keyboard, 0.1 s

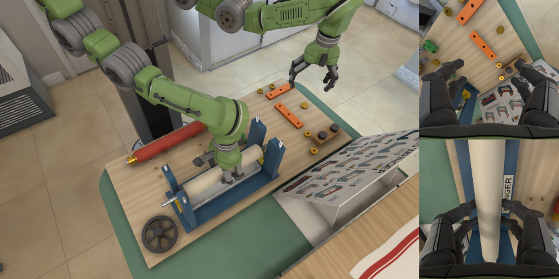R 24 675 336, -1 100 0, -52 0 85, 37, tips 18 -27 146, 18 27 146, -18 27 146, -18 -27 146. L 308 588 605, 0 100 0, 98 0 -18, 89, tips 18 52 146, 18 -53 147, -18 -52 146, -18 53 147. Base. Camera 800, -2 83 55, 100 3 0

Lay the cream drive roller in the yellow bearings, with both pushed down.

R> f8 x15
